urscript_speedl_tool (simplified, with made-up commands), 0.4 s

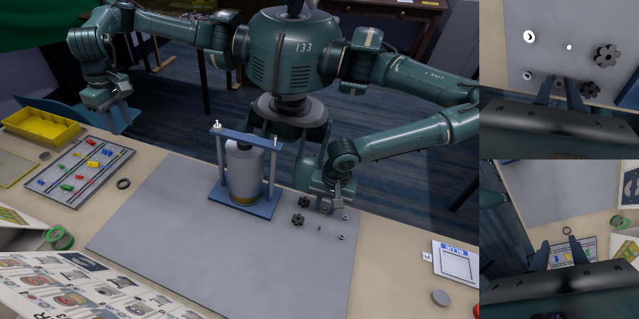R -316 425 565, 0 100 -1, -41 -1 -91, 38. L 230 644 453, 0 100 0, -91 0 40, 28. Base. Camera 672, -1 70 71, 100 2 0

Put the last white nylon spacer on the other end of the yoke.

right: speedl(in_tool([0.000, 0.000, 0.000, 0.00, 0.00, 0.00]), a=5)
right: rq_move(168)
left: speedl(in_tool([-0.001, -0.001, 0.010, 0.00, 0.00, 0.00]), a=5)
left: rq_move(191)
set_base([0.000, 0.000, 0.000])
